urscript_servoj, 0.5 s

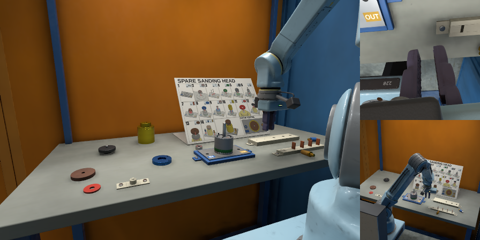R joints 63 30 47 122 -46 48 -15, 428 -186 97, 1 0 -100, 14 -99 0, 15. Torso joints 521. Camera -29 265 229, 93 -31 -18, -32 -95 -1
servoj([1.1046, 0.5233, 0.8191, 2.1300, -0.8027, 0.8342, -0.2584])
rq_move(201)
set_torso([0.521])

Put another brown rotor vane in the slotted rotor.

servoj([1.2079, 0.6318, 0.7258, 2.0297, -0.8692, 0.8294, -0.3166])
rq_move(202)
